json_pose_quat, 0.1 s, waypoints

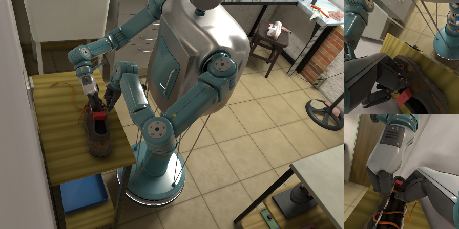R 399 42 146, -24 41 -88, 23 90 36, 0, tips 15 37 125, 16 54 126, 7 44 66. L 358 45 149, 30 32 -90, 5 94 35, 6, tips 15 -32 125, 15 -62 125, 7 -43 74. Base. Camera 604 781 1010, -42 -54 -73, -89 38 23
{"right": {"position": [0.399, 0.042, 0.146], "rotation": [0.145, -0.089, -0.965, -0.201], "gripper": 0.000, "thumb": [0.015, 0.037, 0.125], "index": [0.016, 0.054, 0.126], "middle": [0.007, 0.044, 0.066]}, "left": {"position": [0.358, 0.045, 0.149], "rotation": [0.143, 0.053, 0.973, 0.172], "gripper": 0.006, "thumb": [0.015, -0.032, 0.125], "index": [0.015, -0.062, 0.125], "middle": [0.007, -0.043, 0.074]}, "base": [0.000, 0.000, 0.000]}

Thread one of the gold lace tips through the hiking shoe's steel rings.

{"right": {"position": [0.392, 0.045, 0.145], "rotation": [0.161, -0.057, -0.965, -0.197], "thumb": [0.015, 0.044, 0.122], "index": [0.017, 0.046, 0.124], "middle": [0.007, 0.044, 0.065]}, "left": {"position": [0.363, 0.047, 0.144], "gripper": 0.007, "index": [0.015, -0.062, 0.126], "middle": [0.006, -0.043, 0.074]}, "base": [0.001, 0.000, 0.000]}
